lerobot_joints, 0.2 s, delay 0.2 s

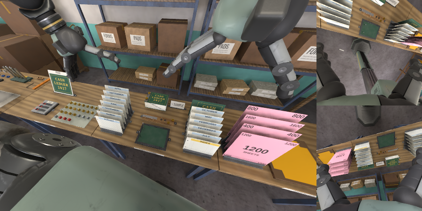R joints 163 11 -106 101 -76 70 88, 335 -3 686, 0 0 -100, 0 100 0, 126, tips 0 -102 125, 23 102 129, 0 102 129, -23 102 129. L joints 25 126 3 118 -77 51 -121, 365 407 599, 20 -24 -95, 38 -88 30, 126, tips 0 102 125, 23 -100 130, 0 -100 130, -23 -100 130. Torso joints 934. Base. Camera 124 35 819, 61 27 -75, 41 -91 0
{"right_j1.pos": 163.1, "right_j2.pos": 11.2, "right_j3.pos": -105.5, "right_j4.pos": 101.0, "right_j5.pos": -76.4, "right_j6.pos": 70.2, "right_j7.pos": 88.3, "right_grip.pos": 100, "right_thumb_x.pos": 0.0, "right_thumb_y.pos": -102.2, "right_thumb_z.pos": 125.3, "right_index_x.pos": 23.0, "right_index_y.pos": 102.4, "right_index_z.pos": 128.5, "right_middle_x.pos": 0.0, "right_middle_y.pos": 102.4, "right_middle_z.pos": 128.5, "right_ring_x.pos": -23.0, "right_ring_y.pos": 102.4, "right_ring_z.pos": 128.5, "left_j1.pos": 24.8, "left_j2.pos": 125.9, "left_j3.pos": 3.0, "left_j4.pos": 118.2, "left_j5.pos": -77.3, "left_j6.pos": 50.9, "left_j7.pos": -121.4, "left_grip.pos": 100, "left_thumb_x.pos": 0.0, "left_thumb_y.pos": 102.1, "left_thumb_z.pos": 125.1, "left_index_x.pos": 23.0, "left_index_y.pos": -100.4, "left_index_z.pos": 129.8, "left_middle_x.pos": 0.0, "left_middle_y.pos": -100.4, "left_middle_z.pos": 129.8, "left_ring_x.pos": -23.0, "left_ring_y.pos": -100.4, "left_ring_z.pos": 129.8, "t1.pos": 934.3, "forward.pos": 0.0, "left.pos": 0.0, "turn_left.pos": 0.0}

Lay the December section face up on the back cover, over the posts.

{"right_j1.pos": 163.0, "right_j2.pos": 11.4, "right_j3.pos": -105.5, "right_j4.pos": 101.2, "right_j5.pos": -76.4, "right_j6.pos": 70.0, "right_j7.pos": 88.4, "right_grip.pos": 100, "right_thumb_x.pos": 0.0, "right_thumb_y.pos": -102.5, "right_thumb_z.pos": 125.0, "right_index_x.pos": 23.0, "right_index_y.pos": 102.8, "right_index_z.pos": 128.4, "right_middle_x.pos": 0.0, "right_middle_y.pos": 102.8, "right_middle_z.pos": 128.4, "right_ring_x.pos": -23.0, "right_ring_y.pos": 102.8, "right_ring_z.pos": 128.4, "left_j1.pos": 37.1, "left_j2.pos": 111.2, "left_j3.pos": -12.1, "left_j4.pos": 114.8, "left_j5.pos": -74.3, "left_j6.pos": 43.0, "left_j7.pos": -105.9, "left_grip.pos": 100, "left_thumb_x.pos": 0.0, "left_thumb_y.pos": 102.4, "left_thumb_z.pos": 124.8, "left_index_x.pos": 23.0, "left_index_y.pos": -101.4, "left_index_z.pos": 129.2, "left_middle_x.pos": 0.0, "left_middle_y.pos": -101.4, "left_middle_z.pos": 129.2, "left_ring_x.pos": -23.0, "left_ring_y.pos": -101.4, "left_ring_z.pos": 129.2, "t1.pos": 935.3, "forward.pos": -0.1, "left.pos": -0.1, "turn_left.pos": 0.0}
